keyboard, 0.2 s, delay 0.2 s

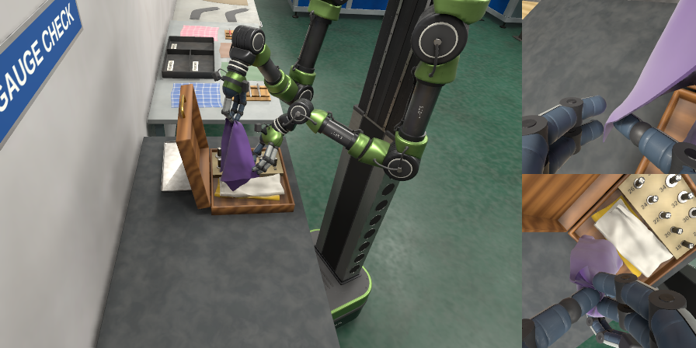R -38 637 991, 2 100 2, 51 -2 86, 0, tips 0 -16 143, 12 -4 145, -12 -4 145. L 39 781 912, -42 64 -64, -54 38 75, 6, tips 0 12 146, 12 -11 146, -12 -11 146. Base. Camera 1015, 5 66 75, 100 -7 0

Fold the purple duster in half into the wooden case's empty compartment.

L> x1
